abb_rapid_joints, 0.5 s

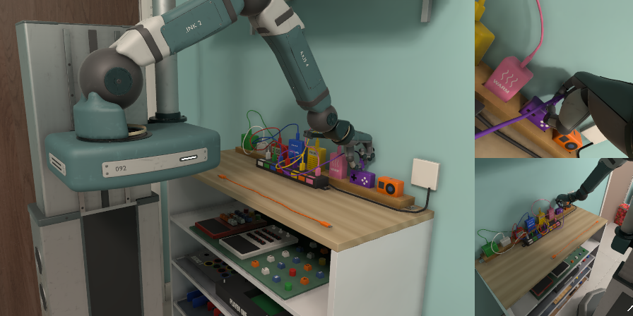R joints -83 53 95 -25 -4, 127 689 74, 8 34 -94, 6 94 34, 2, tips 18 34 107, 19 57 108, 6 45 63. Torso joints 712. Base. Camera 817 -266 376, -78 58 -24, 59 81 1
MoveAbsJ [-83.4,52.8,94.8,-24.8,-3.7], vmax, fine, tool0;
g_MoveTo 2.1;
Set_thumb [18.4,33.8,106.7];
Set_index [18.5,56.9,107.8];
Set_middle [6.5,45.1,62.8];
Set_torso [712.2];
Set_base [0.0,0.0,0.0];

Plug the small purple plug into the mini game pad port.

MoveAbsJ [-83.4,53.1,94.6,-24.8,-3.7], vmax, fine, tool0;
g_MoveTo 0.0;
Set_thumb [18.7,39.0,104.5];
Set_index [19.5,52.0,105.8];
Set_middle [6.5,45.0,62.9];
Set_base [-0.1,0.0,0.0];
